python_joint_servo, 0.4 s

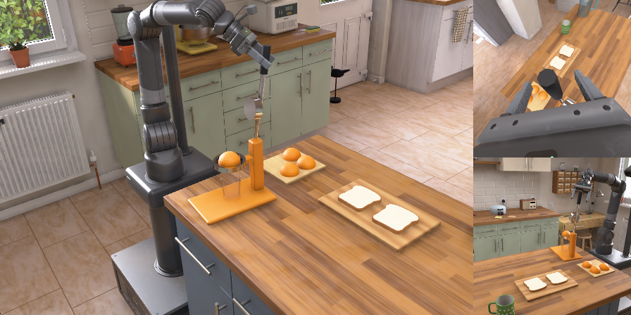R joints 14 -13 20 95 -146 -56 -48, 522 180 456, 60 48 -64, 69 -71 12, 85. Camera 1583 -652 882, -73 48 -49, 57 82 -5
arm.servo_j([0.240, -0.222, 0.351, 1.649, -2.551, -0.972, -0.841])
arm.gripper.move(0.085)

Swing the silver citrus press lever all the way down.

arm.servo_j([0.242, -0.215, 0.357, 1.644, -2.558, -0.965, -0.832])
arm.gripper.move(0.045)
